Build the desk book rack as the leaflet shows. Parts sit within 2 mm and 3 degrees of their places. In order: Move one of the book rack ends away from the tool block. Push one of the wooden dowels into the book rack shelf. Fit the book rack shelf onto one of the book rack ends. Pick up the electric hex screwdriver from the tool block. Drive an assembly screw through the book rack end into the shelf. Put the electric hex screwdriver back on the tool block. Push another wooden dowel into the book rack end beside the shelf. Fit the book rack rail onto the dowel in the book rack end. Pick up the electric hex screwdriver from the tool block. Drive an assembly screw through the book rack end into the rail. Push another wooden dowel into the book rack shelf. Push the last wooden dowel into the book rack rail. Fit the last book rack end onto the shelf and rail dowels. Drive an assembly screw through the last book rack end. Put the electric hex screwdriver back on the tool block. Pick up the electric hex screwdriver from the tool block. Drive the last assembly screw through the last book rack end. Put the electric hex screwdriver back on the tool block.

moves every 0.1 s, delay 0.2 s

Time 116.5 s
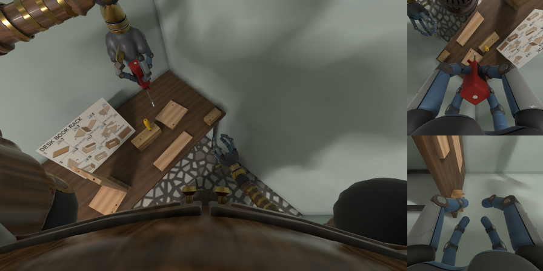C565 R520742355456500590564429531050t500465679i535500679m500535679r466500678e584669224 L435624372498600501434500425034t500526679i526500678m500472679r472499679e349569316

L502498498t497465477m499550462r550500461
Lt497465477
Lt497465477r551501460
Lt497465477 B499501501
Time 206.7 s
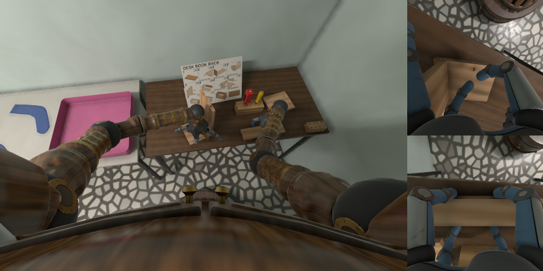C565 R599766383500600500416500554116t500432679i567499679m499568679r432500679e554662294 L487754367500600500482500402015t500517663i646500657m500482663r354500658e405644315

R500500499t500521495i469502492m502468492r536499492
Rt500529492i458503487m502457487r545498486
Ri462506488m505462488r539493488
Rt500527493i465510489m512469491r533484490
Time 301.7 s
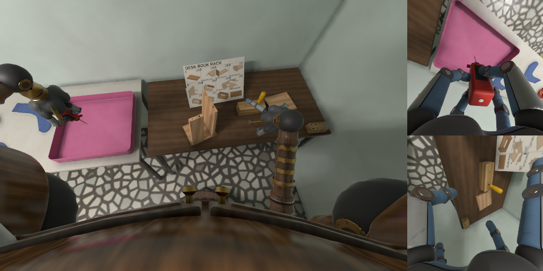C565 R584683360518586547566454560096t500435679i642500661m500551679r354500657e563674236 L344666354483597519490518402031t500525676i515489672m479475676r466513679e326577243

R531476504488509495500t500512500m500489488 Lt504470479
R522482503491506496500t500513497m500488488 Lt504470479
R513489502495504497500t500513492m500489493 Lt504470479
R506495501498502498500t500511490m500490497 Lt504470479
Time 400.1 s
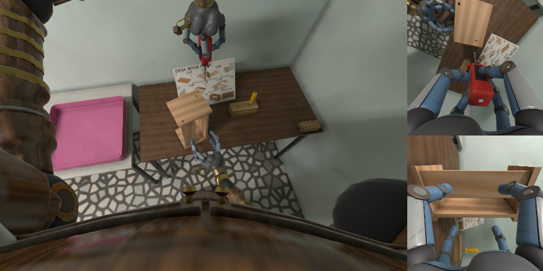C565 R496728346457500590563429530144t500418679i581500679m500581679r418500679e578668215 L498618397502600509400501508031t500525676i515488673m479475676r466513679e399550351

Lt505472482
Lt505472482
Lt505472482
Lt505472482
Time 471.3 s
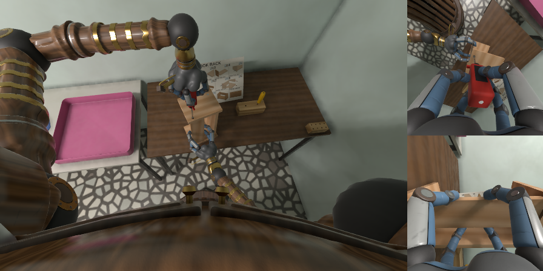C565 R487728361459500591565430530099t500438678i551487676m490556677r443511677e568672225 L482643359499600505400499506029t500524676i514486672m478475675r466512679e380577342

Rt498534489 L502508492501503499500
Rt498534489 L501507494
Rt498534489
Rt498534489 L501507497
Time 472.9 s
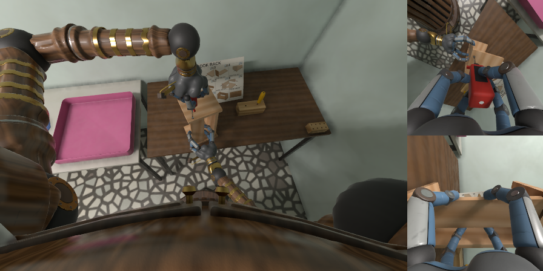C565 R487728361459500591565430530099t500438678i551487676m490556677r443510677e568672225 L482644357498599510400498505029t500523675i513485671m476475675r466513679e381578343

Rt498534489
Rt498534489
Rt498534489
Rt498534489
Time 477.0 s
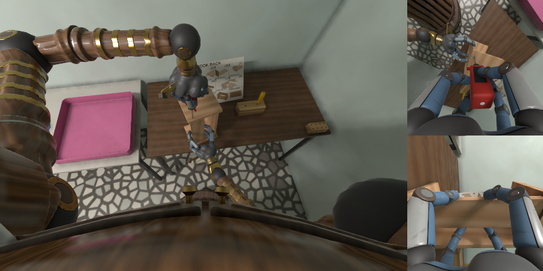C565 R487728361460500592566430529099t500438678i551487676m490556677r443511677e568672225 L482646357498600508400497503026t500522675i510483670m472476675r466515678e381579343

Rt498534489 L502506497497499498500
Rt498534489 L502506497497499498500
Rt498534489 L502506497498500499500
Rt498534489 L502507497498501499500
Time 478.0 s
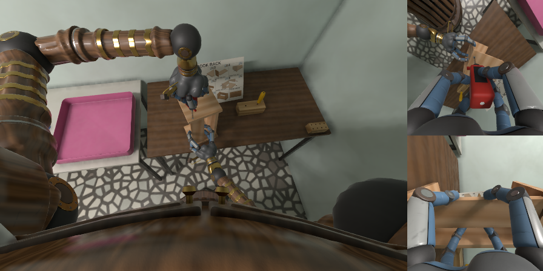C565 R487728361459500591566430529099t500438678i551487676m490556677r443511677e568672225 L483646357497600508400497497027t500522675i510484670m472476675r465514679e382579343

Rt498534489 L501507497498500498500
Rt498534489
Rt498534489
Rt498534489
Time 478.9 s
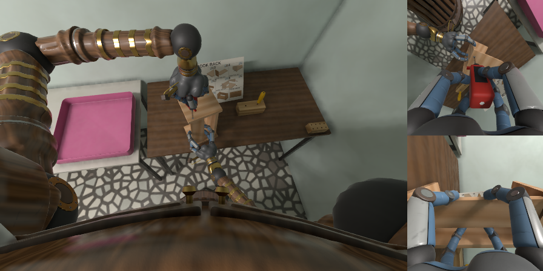C565 R487728361459500591566430530099t500438678i551487676m490556677r443511677e568672225 L483646358497600508400498494027t500523675i511484670m473476675r465514679e382580343

Rt498534489
Rt498534489
Rt498534489 L501505498
Rt498534489 L501502498
Rt498534489 L501498498
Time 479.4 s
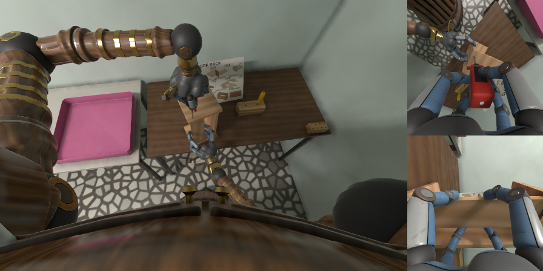C565 R487728361459500591565430530099t500438678i551487676m490556677r443511677e568672225 L483646357497600508400498493027t500523675i511484670m473476675r465514679e382580343

Rt498534489 L501494497
Rt498533489 L501488497
Rt498534489 L502482497
R500500498t498533489 L502479497
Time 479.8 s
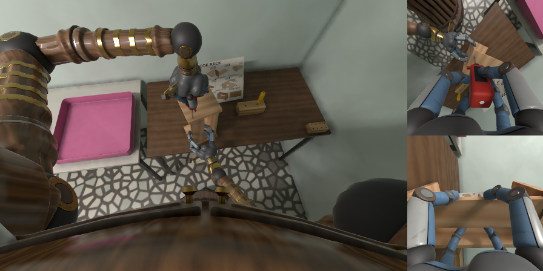C565 R487728360459500591566431530099t500438678i551487676m490557677r443511676e568672224 L483645357497600507400497493028t500523676i511485671m474476675r466514679e382579342

Rt498534489 L501484498i468511473m519546466r554489463
Rt498534489 L500490499
Rt498534489 Lt500469479i466509471m517546465r553491463
Rt498534489
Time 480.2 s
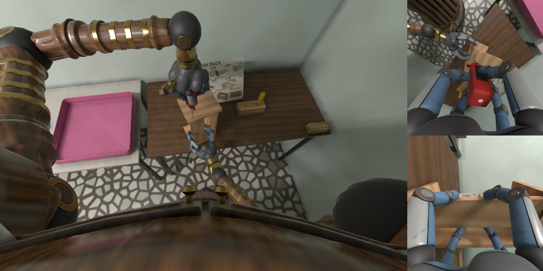C565 R487728361458500591565431531099t500438678i551487676m490556677r443511677e569672225 L483638357498600506400498494030t500525677i515488673m480475677r466511679e381576343

Rt498534489 Li467509472m516546465r553492463
Rt498534489
Rt498534489
Rt498534489 Lt501470479i467508472m515546465r553493463
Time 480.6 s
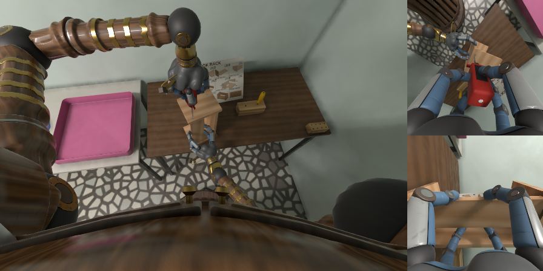C565 R487728360458500591565431531099t500438678i551487676m490556677r443511677e569672225 L483638357498600506400498494030t500525677i515488672m480475676r466511679e381576343

Rt498534489
Rt498533489
Rt498534489
Rt498534489 Lt501470480i468507473m515545466r553494464
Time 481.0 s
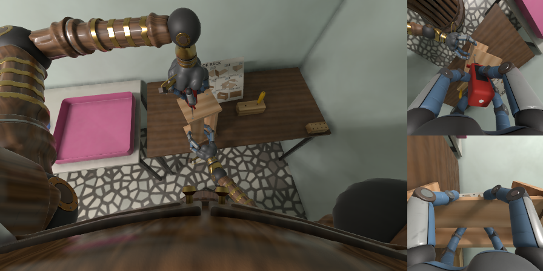C565 R487728361458500591565431531099t500438678i551487676m490556677r443511677e569672225 L483638357498600506400498494030t500525677i515488672m479475676r466512679e381576343

Rt498534489
Rt498533489 Lt501470480i468506473m514545466
Rt498533489 L500498498t501470480r553494463
Rt498534489 Lt501470480
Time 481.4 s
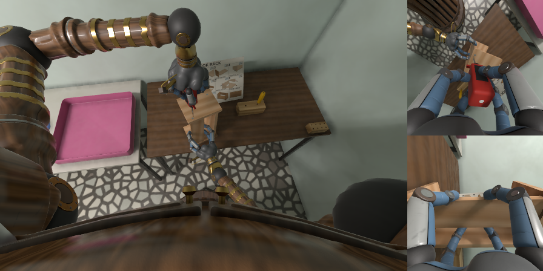C565 R487728361458500591565431531099t500438678i551487676m490556677r443511677e569672225 L483638357498600506400498494030t500525676i514487672m478475676r466512679e381576343

Rt498534489 Lt502470480i469507474r554494463
Rt498534489 Lt502470480i470507475
Rt498533489 Lt502470480
R500497499t498533489 L500497499t502470480r554494463
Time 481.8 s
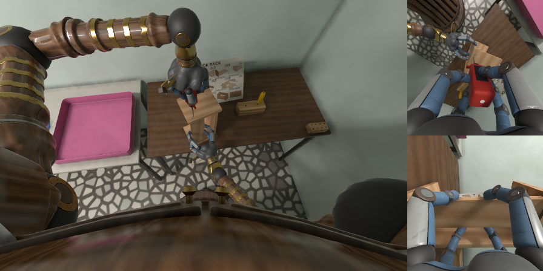C565 R487728361458500591565431531099t500438678i551487676m490556677r443511677e569672225 L483638357498600506400498494029t500524676i513486671m477475676r466513679e381576343

R502495500499499502500t498534489 L500491498t502470480e500493501
R504491502497500506500t498534489 L500483498t502470480e501489502
R507486504496500510500t498534488m532456479 L501476498t502470480i470506475m515545467e500487502
R508483504495500513500t498534488i464540483 L502472499t502470480r554495463e503485503
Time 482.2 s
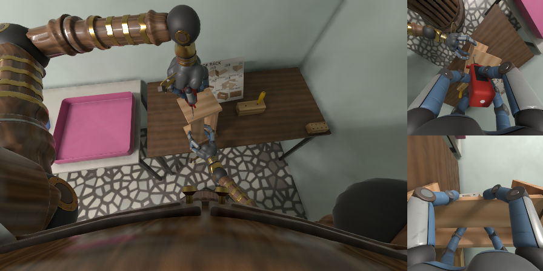C565 R488727361458501591568434532098t500438678i551484675m493555677r443511677e570672224 L483634356498600506400498494029t500524676i513486671m476475676r466513679e381573343

R509483504494500515500t498534488 L505473505500501500500t502470480e505485504
R510483505493499515500t498534489 L508476512500502500500t502470480i472507476e511487506
R511484506494499515500t498534489 L515484525501503500500t502471480i472508477m518544468r554493463e516488509
R510487506494499515500t498534489 L521493536501504500500t502471480i473508478
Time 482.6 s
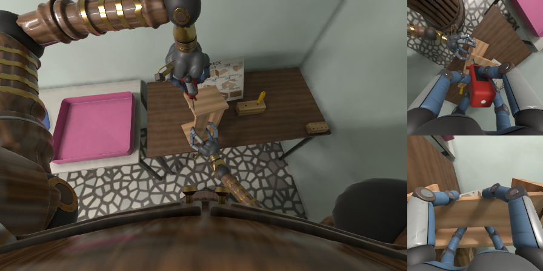C565 R492721364458501591580454537097t500439677i551483675m494555677r444512676e574671223 L484623360498600506400499496028t500524676i512485670m474476675r466514679e384567345

R511489507494499515500t498534489 L524495541501504501500t502471480
R511490506494499515500t498534489 L524494541502505501500t502471481
R512493505494499515500t498534489 L524494540503505500500t502471481e529494511
R512495505494499514500t498534489 L523494540503504500500t502471481e529493510
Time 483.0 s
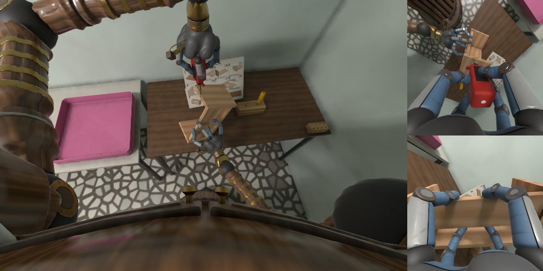C565 R498716367459501591589480541097t500439677i551483675m494555677r444512676e577671223 L495621379498600507400497504028t500524676i512485670m474476675r466514679e395564350

R511497506494499514500t498533489 L523495540502505500500t502471480e531494511
R511499506493499515500t498533489 L523495540502505500500t502471480e534494510
R511501506493498515500t498533488i463541482 L521494539503504500500t502471480e532493508
R511503506494498514500t498533488 L518495534503504500500t502471480
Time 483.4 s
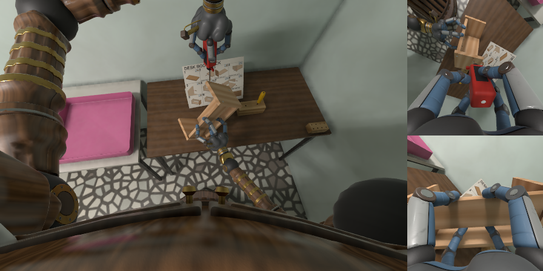C565 R503716371459501591591502541097t500439677i552482675m496556677r445513676e582670226 L504619396498600508401497510028t500524676i512485670m474476675r466514679e409562355

R510506505493499514500t498533488 L513496524502503500500t502471480
R509508505493499514500t498532489i462542482 L507497514t502471480r555493462
R508511504493498514500t498531489i461542481r539460480 L501498505t502471480
R507514504493498513500t498531489i459543481m520455479r538459481 L498498500t502471480
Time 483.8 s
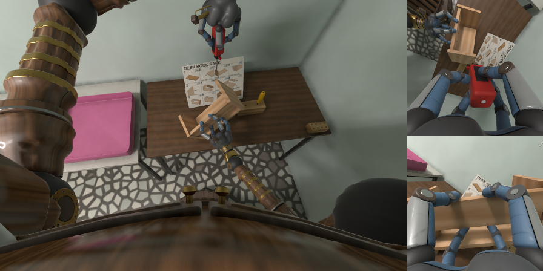C565 R508717374459500591588527540096t500441677i554480675m502557677r449518675e586669230 L511618408497600509401496514028t500524676i512485670m474476675r466514679e418560356

R506517504493498513500t498531489m515455479r535458482 Lt502471480
R504520503492498513500t498531490i457546481m510455480r532456484 Lt502471480
R503523503492498512500t500529491i458525485m489456483r532478487 Lt502471480i473509479
R501525501493498510500 Lt502471480
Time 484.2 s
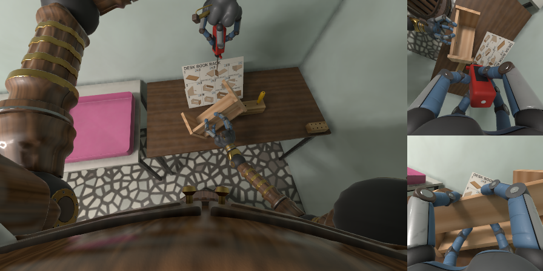C565 R514722379459499591577553536095t500441677i555473674m513555676r457522673e590669238 L511618409498599510401496514028t500524676i512485670m474476675r466514679e418560357

R498524499494498506500 Lt502471480
R498517499496498504500t500529491i466522487m506458482r534478485 Lt502471480
R500510499499499504500i472516489m520458483r540480483 Lt502471480
R502507499499499503500i473513490m524457483r543482482 L499496496t502470480i474509479
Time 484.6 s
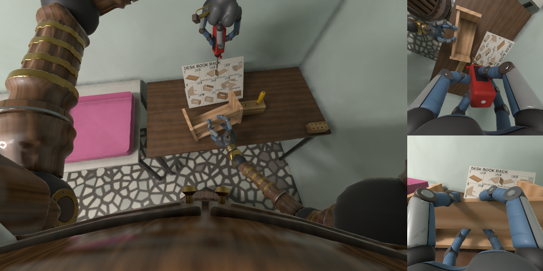C565 R514730378457502590568567531092t500443677i542483673m483555676r447520675e590669242 L511618408498599510401496514028t500524676i512485670m474476675r466514679e418560356

R501507499499499502500i473512489m525457482r542482482 Lt502470480
R502506499500499501500 Lt502470480
Ri473512489m525457481r541483482 Lt502470480
R499501498t499528491m526457482 Lt502470480
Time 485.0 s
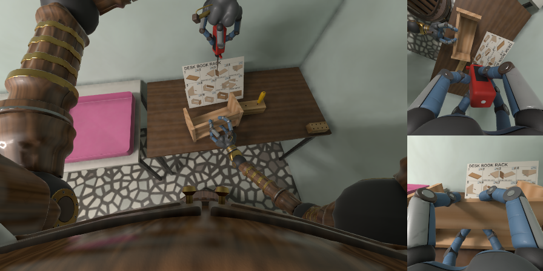C565 R516733379457501590561574528092t500443677i543481673m486554676r449521675e590669245 L511618408498599510401496514028t500524676i512485670m474476675r466514679e419559356

Lt502470480
R499500498t499528490i473513490m527458481r539484482 Lt502470480
Lt502470480
R499500499502499495500t499528490i473513490m528457481r539485483 Lt502470480
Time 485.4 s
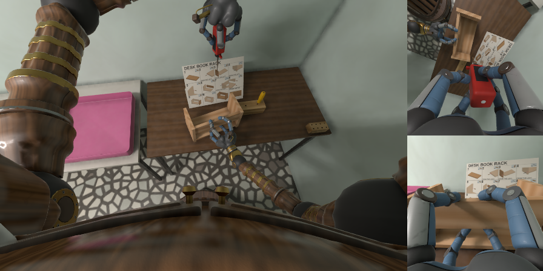C565 R516734379457501590560575528093t500442677i543479673m488554676r451521675e590669246 L511618408498599510401496514028t500524676i512485670m474476675r466514679e419560356

Lt502470480
Rt499529490i474513490m529458480r538485483 Lt502470480i474509480
Lt502470480
Rt499529490m530458480r537486483 Lt502470480
Rt499529490i474513491m531458480 Lt502470480
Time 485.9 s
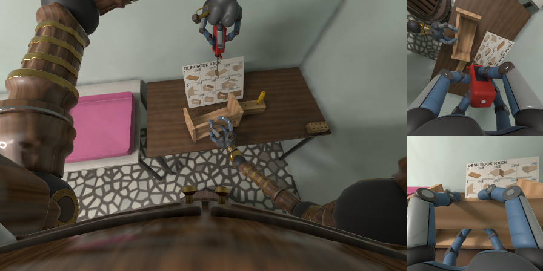C565 R516734379457501590559576527093t500442677i543478673m490554676r452522674e590669246 L511618408498599510401496514028t500524676i512485670m474476675r466514679e419560357

Rt499529490i474512491m532458480 Lt502470480
Rt499529490m533458480 L498498498t502470480
Rt498529490 L497498498t502470480i474510480r555493461
Rt498529490r537487483 Lt502470480
Rt498529490 Lt502470480
Rt498529490i475512491 Lt502470480
Rt499528491i475509491m531458480r536489484 L499498499t502470480
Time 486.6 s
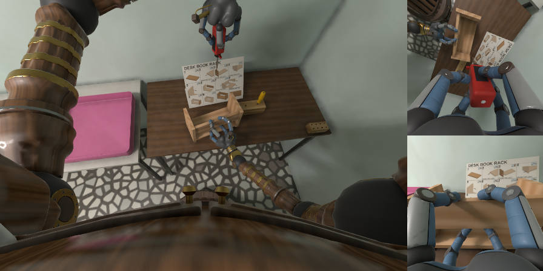C565 R516734379457501590559576527093t500442677i543477673m490554676r452522674e590669246 L511618408498599510401496514028t500524676i512485670m474476675r466514679e418560357

R500501499503500493500t499514497i488504497m514476493r518495494 Lt502470480
Rt500499500i500501500m500500501r499500500 Lt502470480m519544468
R501500499503500493500i501502500m500501500r497499501 Lt502470479
R501500499503501494500t500500499i502502500m501502500r497499501 Lt502470479
R500501498502501495500t500500499i502502500m502502500r498499500 Lt502470480i475510480
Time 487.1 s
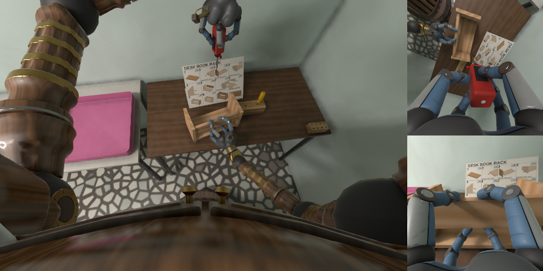C565 R516734379457501590560575528096t500439677i544476673m488554677r452523674e590669246 L511618409498599510401496514028t500524676i512485670m474476675r466514679e418560357

R500501498501501496500t500499500i503501500m502503500r497499500 Lt502470480
R501500498501502497500t500493501i518511504m505510501r485490503 Lt502470479
R501500498t500486501i531519505m509519501r479489503 Lt502470480i475510481
R501500498501501499500t500479501i529514504m509521502r476489503 Lt502470480
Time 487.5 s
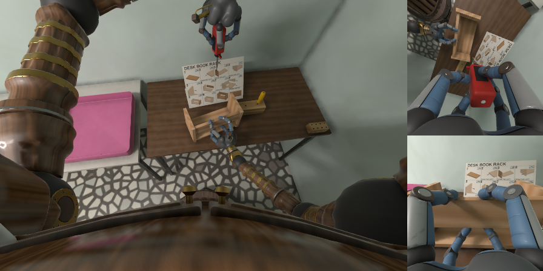C565 R517734379459501591563572528104t500434677i547477673m489558677r448521674e589670245 L511618409498599510401496514028t500524676i512485670m474476675r466514679e419560357

R500499499501501499500i520510502m506516501r481489502 Lt502470480
Rt500495500i509506501m502508501r489490501 Lt502470480
Rt500503500m501503500r495493500 Lt502470480
Rt500505500i501502500 Lt502470480
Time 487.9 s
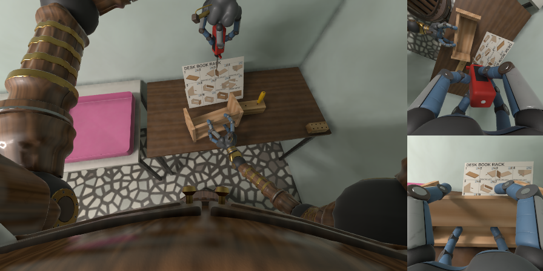C565 R517735379461501592565571527147t500413679i580496679m499580679r421505679e588670244 L511618409498599510401496514028t500524676i512485670m474476675r466514679e419560357

Rt500503500 Lt502470480
Lt502470480
R500499498i500501500r500499500 Lt502470480
R502499494 Lt502470480
R505499487 Lt502470479
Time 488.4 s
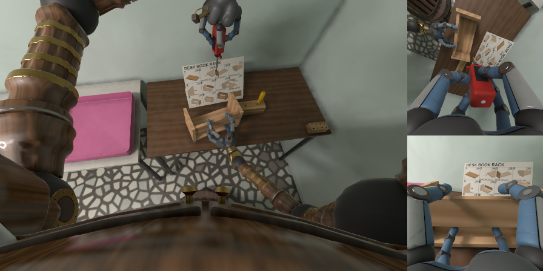C565 R518735379461501592565571527144t500418679i581500679m500582679r419500679e588670244 L511618409498599510401496514028t500524676i512485670m474476675r466514679e419560356

R508498481 Lt502470479
R508498476 Lt502470479
R509496475 Lt502470479
R510492476e516492487 Lt502470480
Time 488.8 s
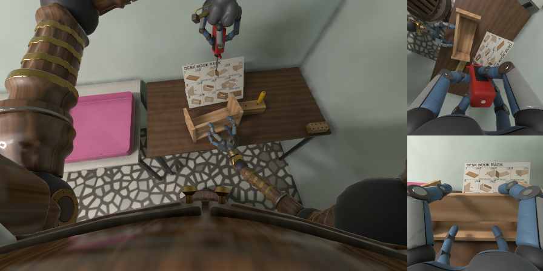C565 R521734371461501592565571527144t500418679i581500679m500582679r419500679e593668239 L511618408498599510401496514028t500524676i512485670m474476675r466514679e419560356

R510483476e520489482 Lt502470480
R510471475e523487474 Lt502470479
R510464474e523485470 L499498498t502470479
R509462475e521484470 Lt502470480i475511482
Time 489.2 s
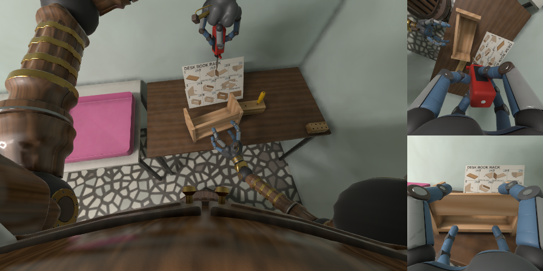C565 R525727361461501592565571527144t500418679i581500679m500582679r419500679e602664228 L511618409498599510401496514028t500524676i512485670m474476675r466514679e418560356

R507467479e517486477 Lt502470480
R505476485e512490485 Lt502470479
R502486492e506495494 Lt502470479
Re502499500 Lt502470479
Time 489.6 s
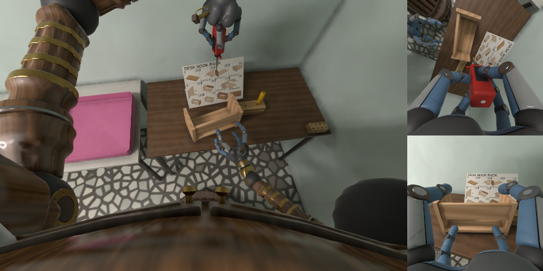C565 R529713352461501592565571527144t500418679i581500679m500582679r419500679e609657217 L511618409498599510401496514028t500524676i512485671m474476675r466514679e418560357

Lt502470479r555492460
Lt502470479
Lt502470479
Lt502470479 B503497496
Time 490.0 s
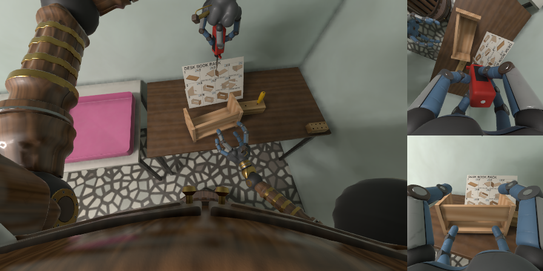C565 R529712352461501592565571527144t500418679i581500679m500582679r419500679e610657216 L511618409498599510401496514028t500524676i512485671m475476675r466514679e419560357

Lt502470479 B512488485
Lt502470479 B523477472
R504501502 Lt502470479 B531469462
Lt502470479 B534464457
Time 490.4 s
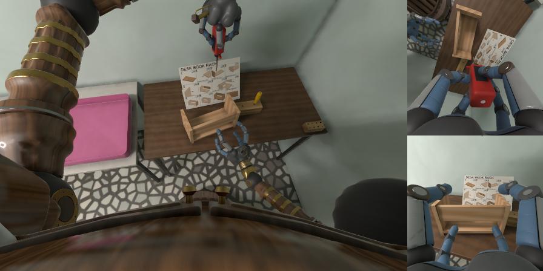C564 R531712353461500592566570528144t500418679i581500679m500582679r419500679e613657219 L511617410499599511401497514028t500524676i512485671m475476675r466514679e422560360

Lt502470479 B534464457
Lt502470479 B529469463
Lt502470479 B520479474
Lt502470479 B509491488
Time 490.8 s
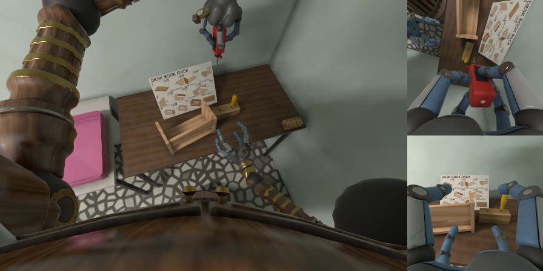C565 R528713350460501592565571527144t500418679i581500679m500582679r419500679e606656213 L510619407497600509401496514028t500524676i512485671m475476675r466514679e413560352

R493496495 L489494493501500499500t502470479
Lt502470479
Lt502470479
Lt502470479i476511482m518544469
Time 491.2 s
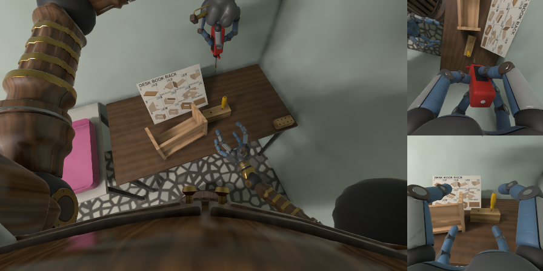C565 R528712351460500592565571528144t500418679i581500679m500582679r419500679e610657216 L509617408498599510401496514028t500524676i512485671m475476675r466514679e417560357

Lt502470479r556493460
Lt502470479
Lt502470479
Lt502470479
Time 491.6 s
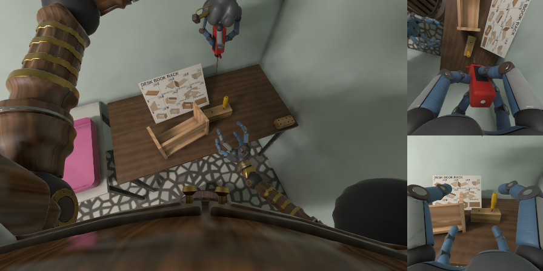C565 R529712352461501592565571527144t500418679i581500679m500582679r419500679e609657216 L511618409498599510401496514028t500524676i512485671m475476675r466514679e418560356

Lt502470479
L497498498t502470479
L500505499t502470479
L501513499t502470479
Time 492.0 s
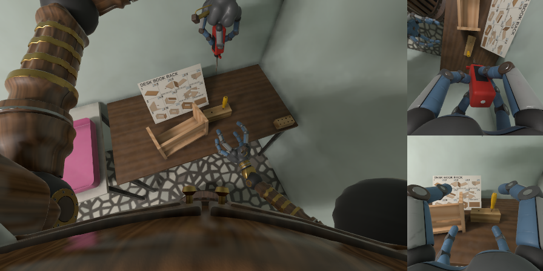C565 R529712352461501592565571528144t500418679i581500679m500582679r419500679e610657216 L511618409498599510401496514028t500524676i512485671m475476675r466514679e419560357

L500524499t502470479
L499535498t502470479
L498542497t502470479e499522499
L497546497t502470479e501523499
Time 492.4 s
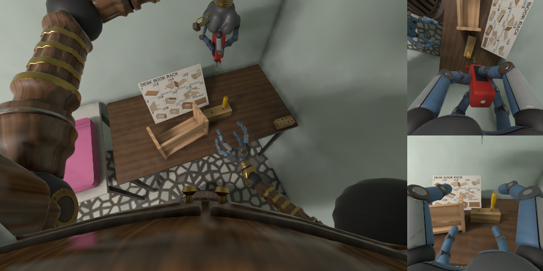C565 R529712352461501592565571527144t500418679i581500679m500582679r419500679e610657216 L511629409498599510401496514028t500524676i512485671m475476675r466514679e418567357

L497547498t502470479e501525498
L498548498501500500500t502470479e501526497
L498548498t502470479e503526497
L498547497t502470479e503527496
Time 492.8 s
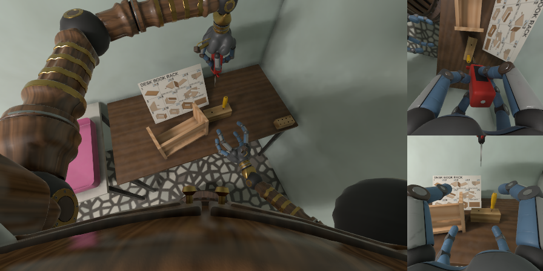C565 R529712352461501592565571527144t500418679i581500679m500582679r419500679e610657216 L511651409497599510401496514028t500524676i512485671m475476675r466514679e418577356

L498547497t502470479e505525496
L498547497t502470479e507525496
L499547498t502470479e508525495
L499547498t502470479e509525495
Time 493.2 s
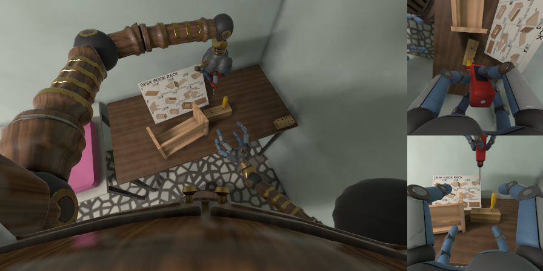C565 R529712352461501592565571527144t500418679i581500679m500582679r419500679e610657216 L510674408497599510401495514028t500524676i512485671m475476675r466514679e420589354

L498546498t502470479e509524494
L498543498501500500500t502470479e510523494
L498537498t502470479e510519495
L499530498t503470479
